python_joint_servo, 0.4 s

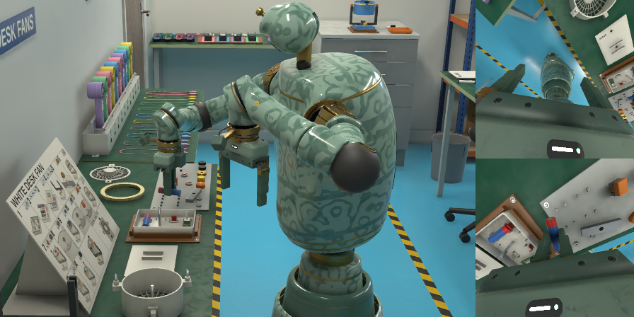R joints 67 37 -62 117 117 -135 -32, 441 -154 60, 0 0 -100, -47 -88 0, 17. L joints 128 83 -90 139 160 -131 136, 319 324 242, 0 -1 -100, 50 -87 1, 110. Torso joints 247. Base. Camera 577 1683 807, -17 -93 -33, -98 17 1
right.servo_j([1.167, 0.641, -1.081, 2.041, 2.050, -2.359, -0.551])
right.gripper.move(0.017)
left.servo_j([2.237, 1.451, -1.576, 2.427, 2.795, -2.282, 2.378])
left.gripper.move(0.110)
torso.move(0.247)
base.move(0.000, 0.000, 0.000)

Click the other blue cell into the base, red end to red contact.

right.servo_j([1.247, 0.577, -1.178, 2.009, 2.033, -2.291, -0.222])
right.gripper.move(0.000)
